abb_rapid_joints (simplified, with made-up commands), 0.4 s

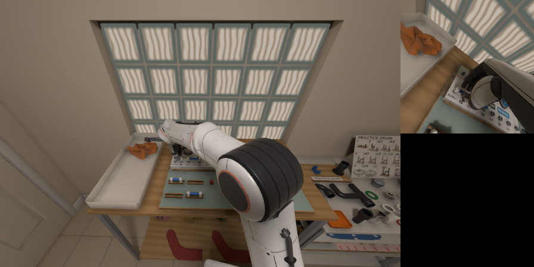R joints -43 22 94 -44 45 43, 587 419 110, -2 -2 -100, 99 16 -3, 10, tips 22 54 174, 34 85 177, 10 85 177, -14 60 80, -31 59 72. Torso joints 494. Base. Camera 28 175 697, 80 15 -58, 19 -98 0
MoveAbsJ [-43.3,21.7,94.0,-44.3,45.0,43.4], v10, fine, tool0;
g_MoveTo 10.0;
Set_thumb [22.2,54.1,174.2];
Set_index [33.7,85.5,176.8];
Set_middle [10.1,85.3,176.6];
Set_ring [-14.0,60.3,80.1];
Set_little [-30.9,59.1,72.4];
Set_torso [494.2];
Set_base [0.0,0.0,0.0];

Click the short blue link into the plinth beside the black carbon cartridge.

MoveAbsJ [-47.2,11.5,104.4,-46.8,46.2,47.7], v200, fine, tool0;
g_MoveTo 19.9;
Set_thumb [21.5,45.5,176.4];
Set_index [33.7,87.0,177.3];
Set_middle [9.6,86.8,177.1];
Set_ring [-14.0,57.8,88.1];
Set_little [-30.6,56.5,79.4];
Set_base [0.0,-0.1,0.0];
